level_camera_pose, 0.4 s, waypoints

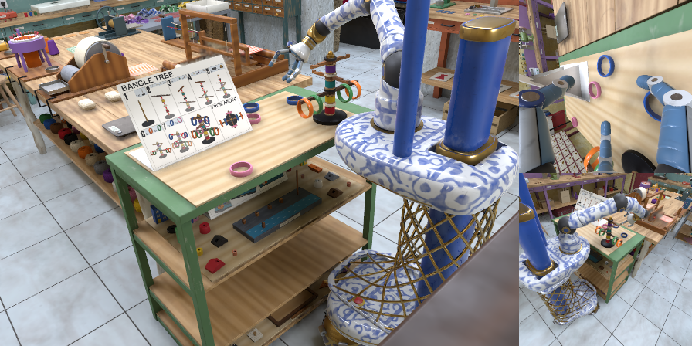R 51 570 1744, -72 65 -25, 69 72 -8, 100, tips 0 -58 147, 51 29 147, -50 29 147. Base. Camera 1560, -4 51 86, 100 7 0
R513643686428565475569572492100t500500500i500500500m500500500 B500500500

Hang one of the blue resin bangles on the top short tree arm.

R478650676421557479557582511100t500499500i500501500
